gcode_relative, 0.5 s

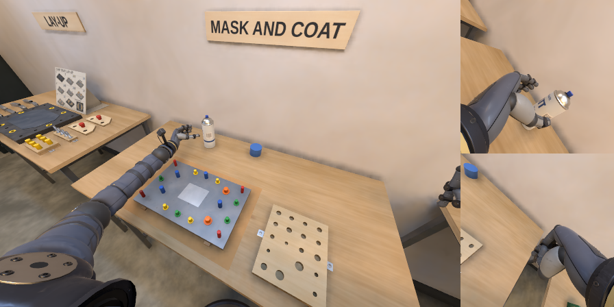R 460 -370 278, 0 0 -100, 100 0 0, 0, tips 21 44 80, 18 47 124, 6 43 75, -10 40 66, -23 39 60. L 735 422 135, 78 -62 -10, -62 -78 0, 80, tips 15 0 124, 21 -94 126, 4 -95 125, -12 -95 122, -28 -96 106. Base. Head 18 41. Camera 130 26 594, 72 23 -66, 31 -95 0

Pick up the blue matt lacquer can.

T2 G91 G1 X27.1 Y-17.1 Z-7.3 A0.0 B0.0 C0.0 S79.8
